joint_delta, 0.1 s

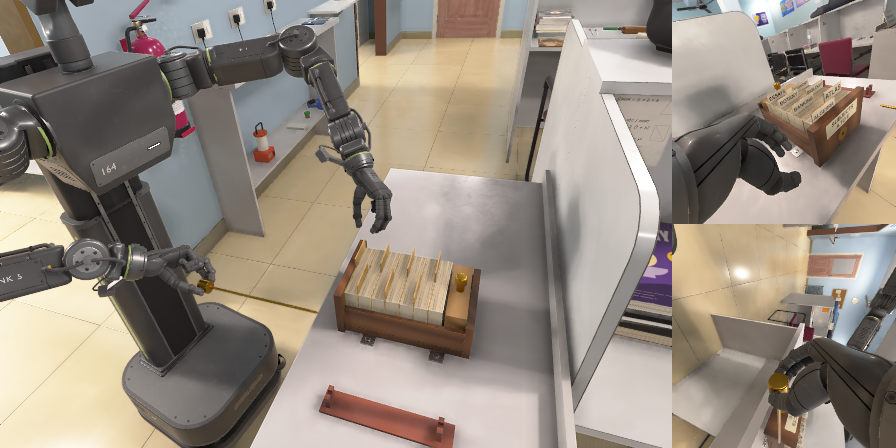R joints 54 72 -85 136 34 -22 -33, 410 -122 59, 75 15 -64, -21 98 -1, 19, tips 12 23 104, 20 54 105, 5 55 105, -8 36 47, -18 35 43. L joints 99 44 -120 89 81 -20 55, 626 144 90, 2 -43 -90, -99 14 -8, 28, tips 12 -19 104, 20 -59 105, 5 -59 106, -8 -34 55, -17 -32 50. Torso joints 708. Base. Camera 962 -442 598, -46 66 -59, 85 52 -8

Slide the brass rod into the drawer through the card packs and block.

R437422538513401420576485t502522492i498488496m500489496r500500500l500500500 L500500500501498500502501t500501500i500500500m500500500r500500500l499500499 B500500500
